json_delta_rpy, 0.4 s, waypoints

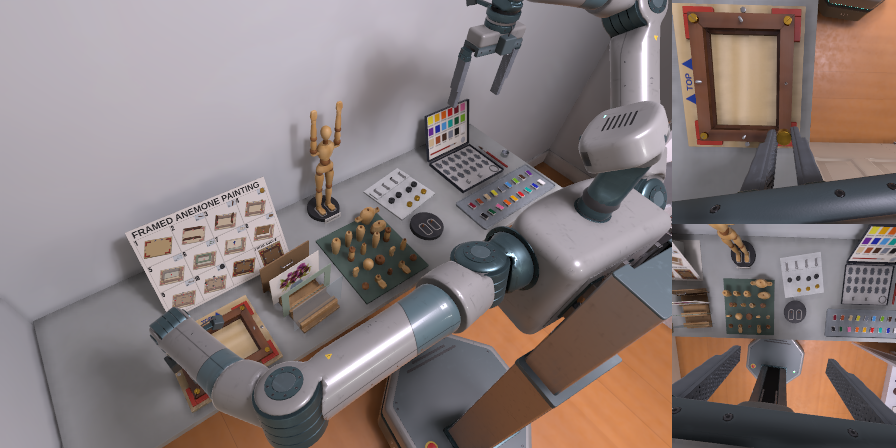R 442 -21 600, 0 0 -100, 0 -100 0, 128. L 291 807 105, 0 -1 -100, -96 -28 0, 21. Base. Camera -166 722 1132, 55 -34 -76, -47 -88 5

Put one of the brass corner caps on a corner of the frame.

{"right": {"position": {"x": 0.0, "y": -1.1, "z": 0.0}}, "left": {"position": {"x": -6.9, "y": 19.9, "z": -23.7}, "rotation": {"roll": 0.7, "pitch": -0.1, "yaw": -0.2}, "grip": 0.00}, "base": {"forward": -0.1, "left": 0.4, "turn_left": 0.0}}
